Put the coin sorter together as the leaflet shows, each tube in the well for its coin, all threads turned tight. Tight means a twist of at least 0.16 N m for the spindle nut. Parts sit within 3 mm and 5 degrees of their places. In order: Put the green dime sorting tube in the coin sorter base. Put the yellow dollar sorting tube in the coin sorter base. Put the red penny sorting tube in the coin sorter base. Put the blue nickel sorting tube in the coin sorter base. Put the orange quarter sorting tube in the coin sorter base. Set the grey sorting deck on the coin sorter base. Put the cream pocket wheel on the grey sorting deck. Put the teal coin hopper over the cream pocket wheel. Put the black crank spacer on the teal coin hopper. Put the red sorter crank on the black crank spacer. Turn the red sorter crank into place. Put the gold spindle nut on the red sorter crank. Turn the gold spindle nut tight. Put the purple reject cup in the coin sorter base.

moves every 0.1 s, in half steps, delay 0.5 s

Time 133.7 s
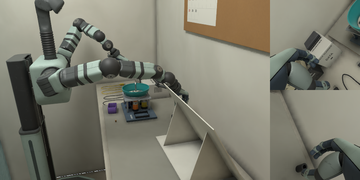C521 R557639538500600501583500556035t512516605i520563606m505563605r491534556e471575505 L479610625500600500402500482045t512490605i520432605m506432605r491466555e405536660

R499526496t500506499i500496499m500497499r500500499
R497532493t500502500i500499500m500499500r501500500
R497532495m500499500
R496530497i500501500
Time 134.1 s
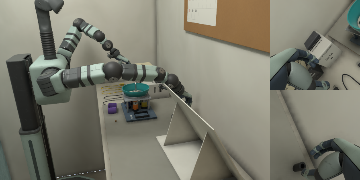C521 R559640537500600500584500555035t512516605i520563606m505563605r491534556e471576506 L478610625500600500402500482045t512490605i520432605m506432605r491466555e405536660

R498528500
R498518500r499500500
hold
hold
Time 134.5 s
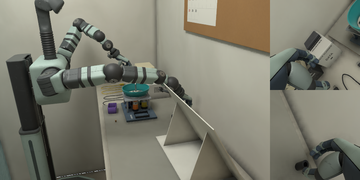C521 R559645536500600500584500555030t513519604i520560605m505562605r492534555e472579505 L479610625500600500402500482045t512490605i520432605m506432605r491466555e405536660

hold
hold
Rt500502500i500499500m500499500
Rt500505500i500495500m500495500
